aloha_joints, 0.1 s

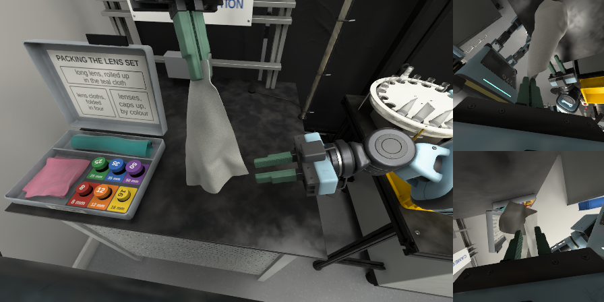R joints 103 51 -86 117 141 -34 111, 424 -29 154, -11 95 -29, -99 -12 0, 26. L joints 150 25 -97 81 149 -101 108, 436 79 347, -47 -26 -85, 67 -73 -15, 2. Torso joints 369. Base. Head 8 50. Camera 204 11 467, 64 9 -77, 14 -99 0
[2.618, 0.442, -1.694, 1.412, 2.600, -1.765, 1.877, 0.02, 1.801, 0.895, -1.493, 2.039, 2.458, -0.588, 1.935, 0.23, 0.369, 0.000, 0.000, 0.000, 0.140, 0.872]

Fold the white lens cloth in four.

[2.618, 0.442, -1.694, 1.412, 2.600, -1.765, 1.878, 0.00, 1.800, 0.888, -1.495, 2.034, 2.455, -0.585, 1.936, 0.23, 0.370, 0.000, 0.000, 0.000, 0.139, 0.872]
